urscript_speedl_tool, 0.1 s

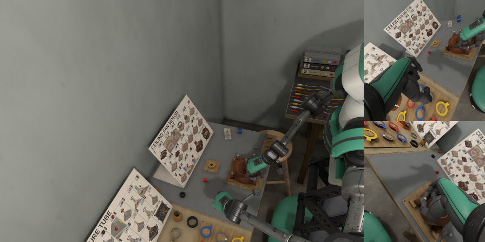R 200 1176 748, 1 100 -2, -100 1 -3, 1, tips 18 36 106, 18 59 108, 7 44 66, -10 40 59, -21 40 54. L 55 1047 540, 16 98 8, 52 -1 -85, 31, tips 16 -15 107, 16 -78 108, 6 -44 75, -10 -40 66, -22 -39 59. Base. Camera 1235, -9 70 71, 99 13 0

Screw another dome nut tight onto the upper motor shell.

speedl(in_tool([-0.003, -0.005, -0.005, 0.02, 0.02, 2.02]), a=5) # right
rq_move(255) # right
set_thumb([0.000, 0.000, 0.000]) # right
set_index([0.000, 0.000, 0.000]) # right
set_middle([0.000, 0.000, -0.009]) # right
set_ring([0.001, 0.009, -0.011]) # right
set_little([0.000, 0.000, 0.000]) # right
speedl(in_tool([0.000, 0.000, 0.000, 0.00, 0.00, 0.00]), a=5) # left
rq_move(171) # left
set_thumb([0.000, 0.000, 0.000]) # left
set_index([0.000, 0.000, 0.000]) # left
set_middle([0.000, 0.000, 0.000]) # left
set_ring([0.000, 0.000, 0.000]) # left
set_little([0.000, 0.000, 0.000]) # left
set_base([0.000, 0.000, 0.00])
